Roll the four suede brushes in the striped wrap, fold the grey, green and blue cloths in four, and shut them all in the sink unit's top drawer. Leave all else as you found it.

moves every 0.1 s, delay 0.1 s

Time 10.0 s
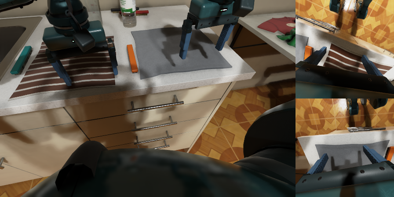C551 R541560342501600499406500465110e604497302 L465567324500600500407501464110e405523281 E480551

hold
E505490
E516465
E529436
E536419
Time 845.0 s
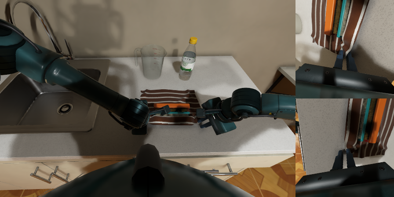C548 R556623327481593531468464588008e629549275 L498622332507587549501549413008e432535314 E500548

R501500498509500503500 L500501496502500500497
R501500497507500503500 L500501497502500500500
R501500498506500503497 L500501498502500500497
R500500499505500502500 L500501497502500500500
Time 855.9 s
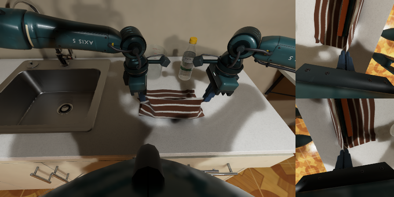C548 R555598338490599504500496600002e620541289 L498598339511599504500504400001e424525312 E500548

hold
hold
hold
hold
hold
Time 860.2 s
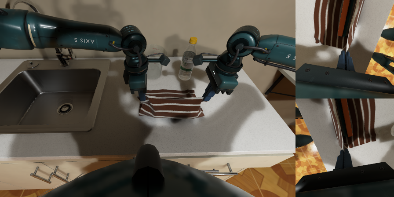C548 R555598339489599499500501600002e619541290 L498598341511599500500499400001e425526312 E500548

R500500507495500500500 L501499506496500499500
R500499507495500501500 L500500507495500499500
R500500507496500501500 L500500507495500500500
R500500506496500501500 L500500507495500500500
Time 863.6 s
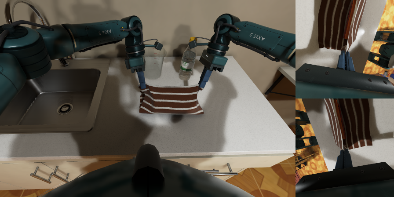C548 R555599356481593468500532595002e599544306 L498600356519593469500468405001e441539316 E500548

hold
hold
hold
hold
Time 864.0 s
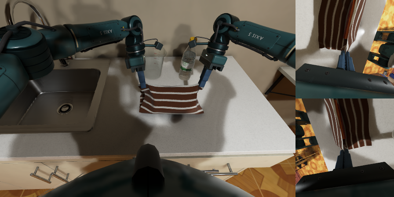C548 R555599356481593468500532595002e599544306 L498600357519593468500468405001e442539316 E500548

R500501502 L500501502
R500503504500500501500 L500503504500500499500
R500505505 L501505505
R500506506 L501505505
R500507507501500500500 L500506506501499499500
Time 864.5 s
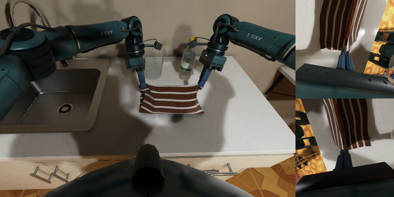C548 R555600358480593468500532595002e597545307 L498601359520593468500468405001e444540316 E500548

R500507507 L500507506
R500507506501500501500 L500507506
R500508504 L500507505501500500500
R500509504501501501500 L500508504
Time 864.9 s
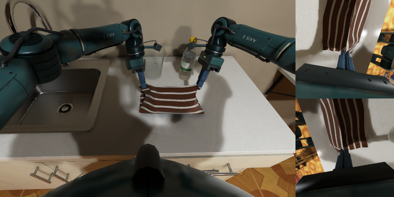C548 R555604361479593470499531595002e595546308 L498604361521593470501469405001e446543316 E500548

R499509504 L500509504501500499500
R500510503501500500500 L500509505502500499500
R500510503502500500500 L500509505
R501510503 L500510503501500499500
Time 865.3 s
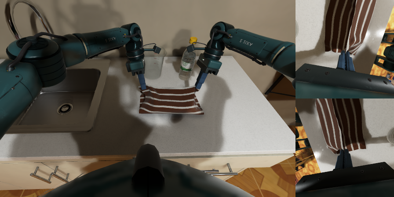C548 R555608363479593472500529596002e594548308 L498608363522594472500471404001e447545316 E500548

R501511502501500501500 L500511502501499499500
R500511501501500501500 L500510502
R500511500502500501500 L500510501501500499500
R500511499 L501510499502500499500
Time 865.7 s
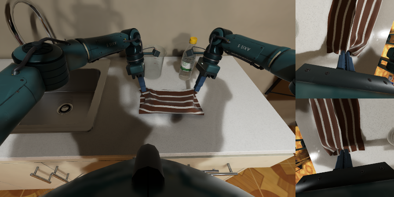C548 R555613363478594473499527596002e594551308 L498612364523594473501472404001e447547316 E500548

R500511498501501501500 L500511499
R500510498 L499511499501500499500
R500509498e502500498 L500510498
R499508497 L500508497
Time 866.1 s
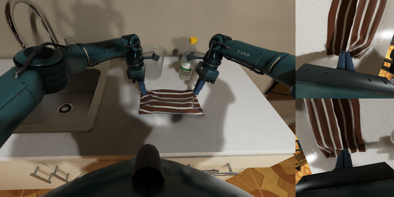C548 R555617362476594475500526597002e595552307 L498617364524594475500474403001e445550315 E500548

R500507496 L500507496
R501508495 L500508495
R500507495 L500507495
R500506495 L499505495
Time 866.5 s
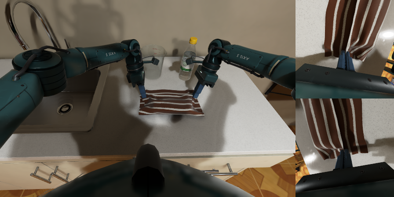C548 R555621360476594475500526597002e597553306 L498621362524594475500474403001e444551315 E500548

R500504496 L499504496
R500502498
hold
hold
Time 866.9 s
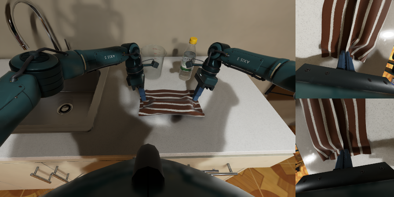C548 R555622359476594475500526597002e598554306 L498622360524594475500474403001e443551315 E500548

hold
hold
R500500501500500501510 L501500501500500500510
R500501502500500501508 L501501502500500500508
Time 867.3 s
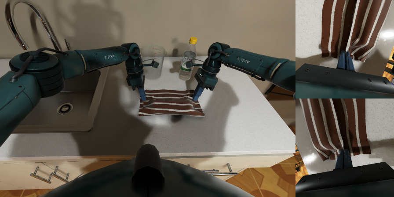C548 R555622359476594475500526597008e597554306 L498622361524594475500474403007e443551315 E500548

R500502502500500500500 L500502502
R500501503500500500508 L500502503500500500507
R500501503 L500501503
R500502504500500500511 L500501503500500500513
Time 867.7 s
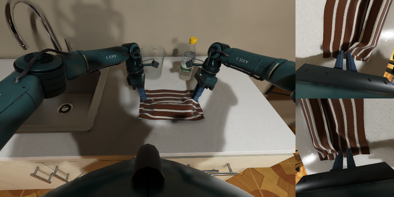C548 R555623361475594475500526597017e596554306 L498623362524594475500474403016e445552315 E500548

R500502504 L500502504
R500501504500500500503 L500502504500500500503
R500501504 L500502504
R500500504501500499500 L499501504
